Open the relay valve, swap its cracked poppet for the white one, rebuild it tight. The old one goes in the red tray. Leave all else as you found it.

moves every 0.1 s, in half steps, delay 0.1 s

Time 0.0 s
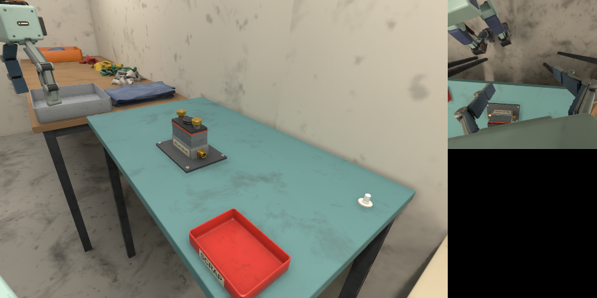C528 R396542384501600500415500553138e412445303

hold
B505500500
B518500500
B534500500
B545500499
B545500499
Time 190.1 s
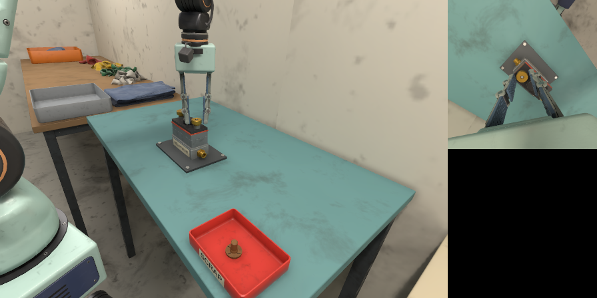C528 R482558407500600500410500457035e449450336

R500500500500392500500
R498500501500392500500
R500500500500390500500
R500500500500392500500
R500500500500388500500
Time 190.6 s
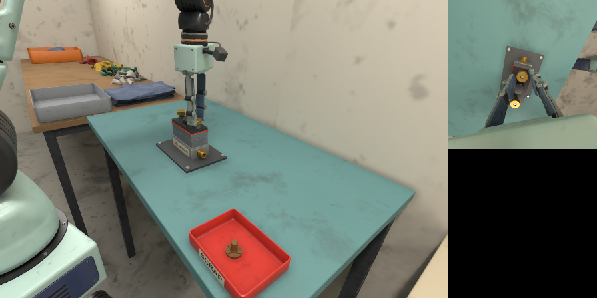C528 R482558407501600500480500402035e453451334

R500500500500388500500
R502500499500390500500
R500500500500400500500
R500500500500438500500
hold
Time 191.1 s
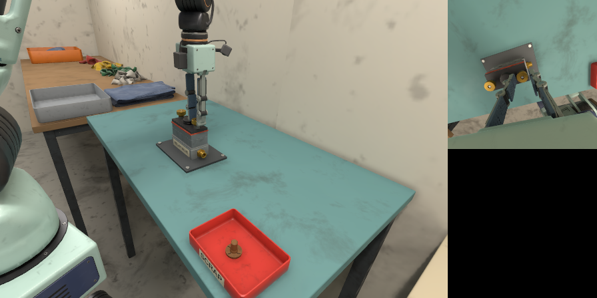C528 R482558407501600500565499424035e457452332

hold
R500500500500500500500
hold
hold
R498500501500506500482
R498500501500518500500
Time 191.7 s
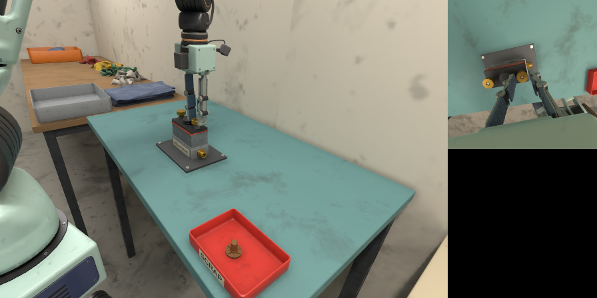C528 R482558407501600500565499424035e457452332

R500500500500548500500
R500500500500578500500
R500500500500590500500
R500500500500594500500
R500500500500594500490
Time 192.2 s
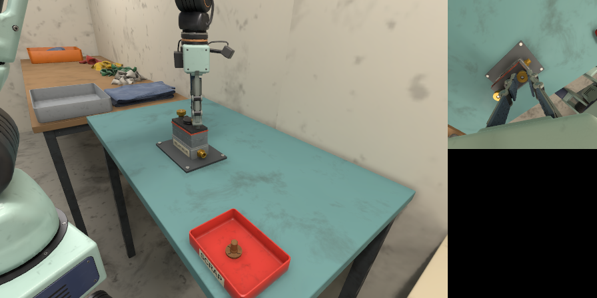C528 R482558407500600500502500400025e453451334

R500500500500592500500
R500500500500594500500
R500500500500596500500
R500500500500594500500
R500500500500592500500
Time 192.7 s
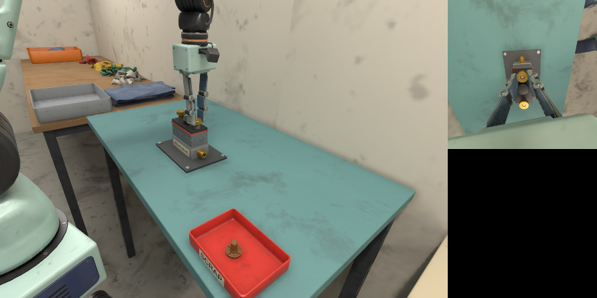C528 R482558407500600500424500436025e450451336

R500500500500594500500
R500500500500594500500
R500500500500594500500
R500500500500594500500
R500500500500592500500
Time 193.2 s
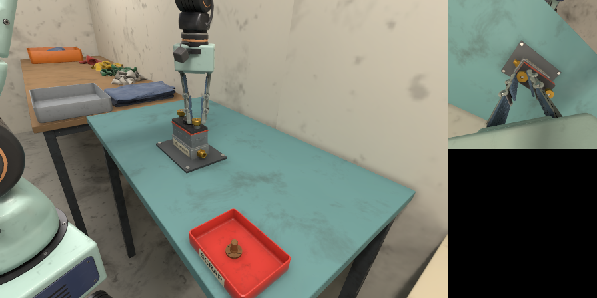C528 R482558407500600500402500519025e447450337

R500500500500592500500
R500500500500586500500
R500500500500578500500
R500500500500568500500
R500500500500554500500
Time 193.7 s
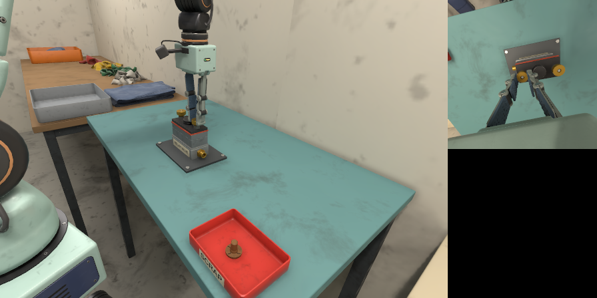C528 R482558407500600500447500585025e445450338

R500500500500530500500
hold
hold
R500500500500520500500
R500500500500538500500
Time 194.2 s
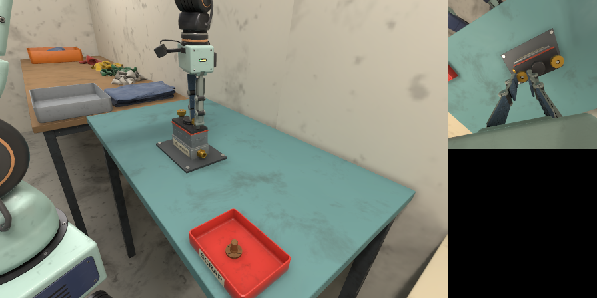C528 R482558407500600500463500593025e444450339

R500500500500542500500
R500500500500538500500
R500500500500524500500
R500500500500512500500
hold
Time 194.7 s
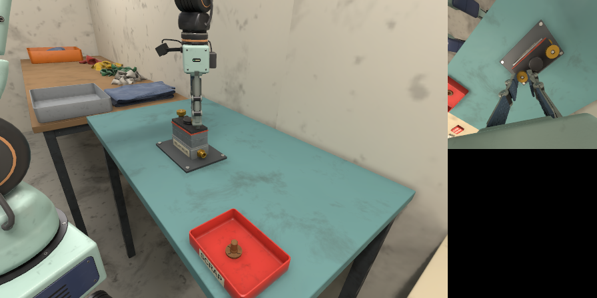C528 R482558407500600500483500599025e444450339

hold
R500500500500502500540
R500500500500502500540
R500500500500502500540
R500500500500502500538
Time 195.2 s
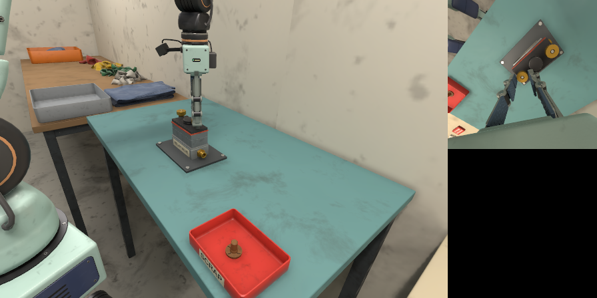C528 R482558407500600500484500599044e444450339

hold
hold
hold
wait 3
R500496500
R500484500
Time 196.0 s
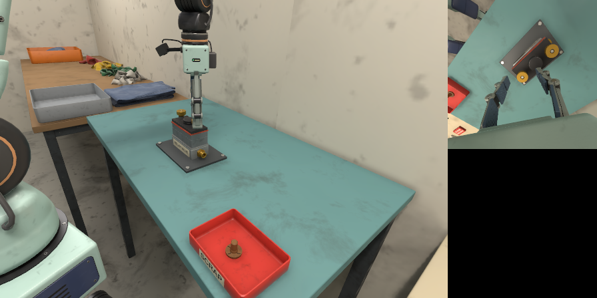C528 R482558407500600500484500599070e443450339

R499470498
R495446491
R487428480
R475430457
R465444439
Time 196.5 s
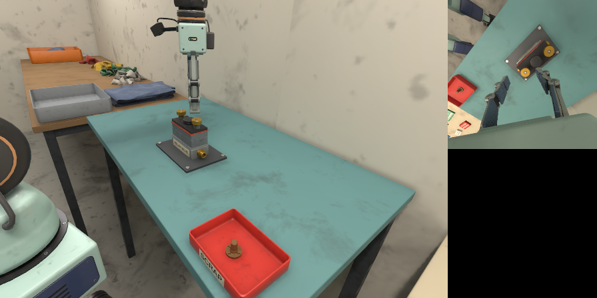C528 R478542401500600500484500599070e438446330

R466460441
R473474453
R486488474
hold
hold
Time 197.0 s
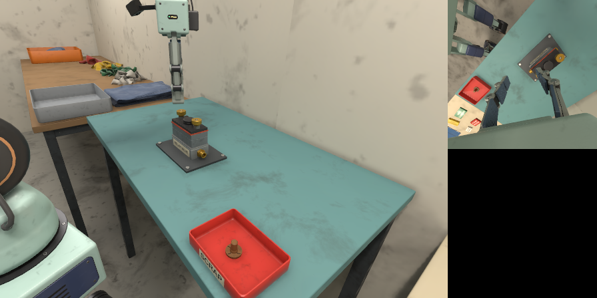C528 R473537392500600500484500599070e431444319

hold
hold
hold
hold
hold
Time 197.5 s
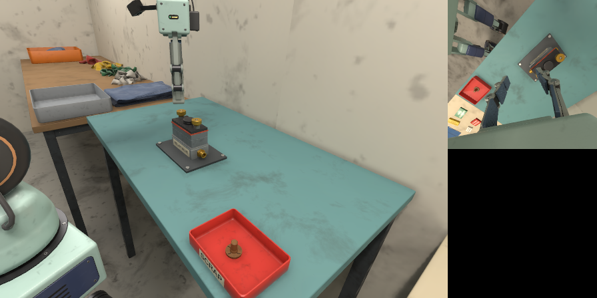C528 R473537392500600500484500599070e432444320

hold
hold
hold
hold
hold
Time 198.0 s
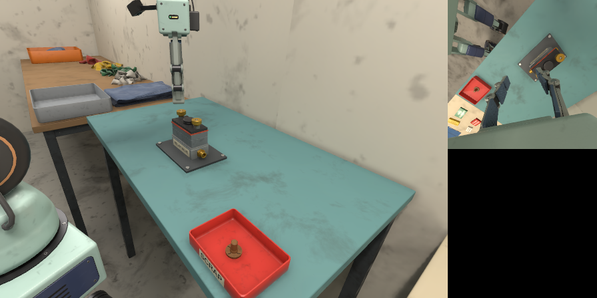C528 R473537392500600500484500599070e432444320

done
